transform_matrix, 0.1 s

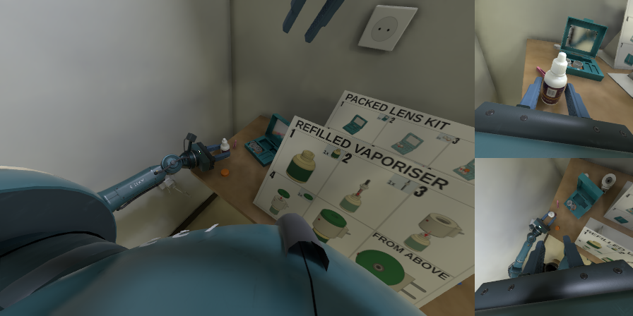R 463 22 445, 21 38 -90, 29 -90 -32, 34. L 518 208 35, 77 -58 -26, -61 -79 -2, 43. Base. Head 17 49. Camera 104 23 505, 63 19 -75, 29 -96 0
right matrix: 0.934 0.293 0.206 0.463 0.198 -0.902 0.384 0.022 0.298 -0.318 -0.900 0.445; gripper: 0.034
left matrix: 0.193 -0.609 0.770 0.518 -0.171 -0.793 -0.584 0.208 0.966 -0.019 -0.257 0.035; gripper: 0.043
base: 0.000 0.000 0.000
head: 0.297 0.854

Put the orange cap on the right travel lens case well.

right matrix: 0.934 0.293 0.206 0.463 0.198 -0.902 0.384 0.022 0.299 -0.317 -0.900 0.446
left matrix: 0.192 -0.609 0.770 0.518 -0.172 -0.793 -0.584 0.207 0.966 -0.020 -0.257 0.036; gripper: 0.050
head: 0.296 0.853
